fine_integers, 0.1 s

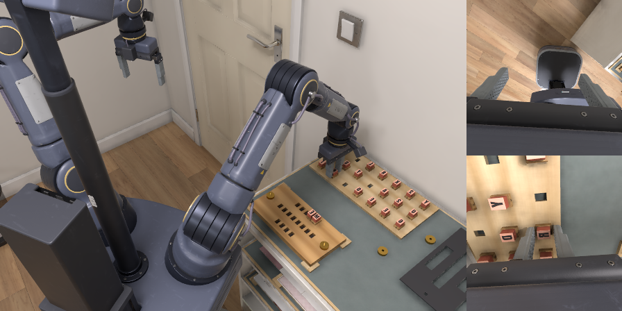R 523 -369 39, 0 0 -100, -87 50 0, 29. L 405 186 332, 0 0 -100, 0 -100 0, 110. Base. Camera -423 -508 984, 65 33 -68, 41 -91 -5
52315,-36924,3934,-15716,27195,-1,2884,40522,18601,33210,-31414,0,31,11000,0,0,0

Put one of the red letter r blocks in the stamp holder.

52319,-36930,3876,-15704,27196,-4,0,40523,18601,33206,-31410,0,17,11000,-3,1,2
